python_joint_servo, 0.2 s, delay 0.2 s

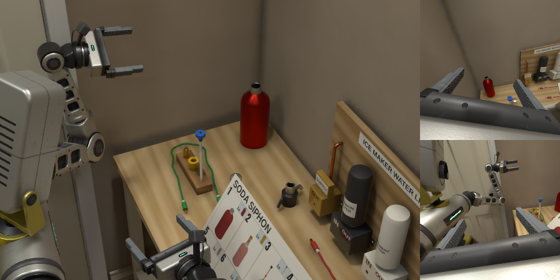R joints 39 33 -3 119 -49 83 -31, 311 -107 383, -26 96 -7, 97 26 0, 110. L joints 54 37 35 125 47 -109 154, 406 439 480, 99 3 -12, -2 -91 -41, 110. Torso joints 388. Base. Camera 100 -1080 1450, 25 73 -64, 95 -33 -1
right.servo_j([0.675, 0.584, -0.046, 2.081, -0.864, 1.451, -0.534])
right.gripper.move(0.110)
left.servo_j([0.951, 0.651, 0.602, 2.184, 0.817, -1.901, 2.691])
left.gripper.move(0.110)
torso.move(0.388)
base.move(0.000, 0.000, 0.000)

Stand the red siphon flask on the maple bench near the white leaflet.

left.servo_j([0.864, 0.557, 0.529, 2.119, 0.696, -1.807, 2.706])
